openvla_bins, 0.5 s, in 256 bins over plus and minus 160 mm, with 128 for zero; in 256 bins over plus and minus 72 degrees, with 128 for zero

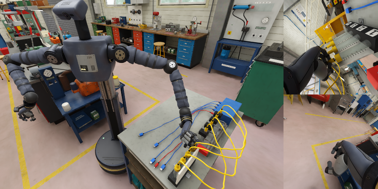R -828 197 958, 7 87 49, -99 1 13, 17, tips 17 25 106, 17 69 108, 6 43 74, -10 40 66, -21 40 59. L 286 275 677, 51 61 -61, 86 -30 42, 0, tips 15 -41 104, 18 -62 108, 5 -33 86, -10 -43 56, -22 -42 51. Base. Camera 807, -4 -81 -59

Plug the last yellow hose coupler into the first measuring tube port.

128 128 128 128 128 128 44 128 128 128 128 128 128 128 128 128 128 128 128 128 128 128 128 130 129 134 126 131 0 128 128 128 128 128 128 128 128 128 128 128 128 128 128 128 128 128 128
